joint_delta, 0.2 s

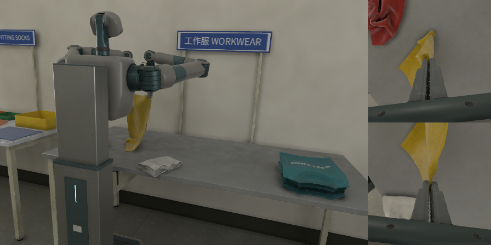R joints 98 25 -79 117 -78 99 35, 488 -60 1170, 0 0 -100, 85 -53 0, 4. L joints 109 35 -98 106 103 -87 -35, 590 150 1170, 6 -1 -100, 97 -25 6, 3. Torso joints 795. Base. Camera -1044 -733 1375, 94 26 -22, 28 -96 5

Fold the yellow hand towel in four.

R548512503490549505407499 L540510514530542476559497 B500500500
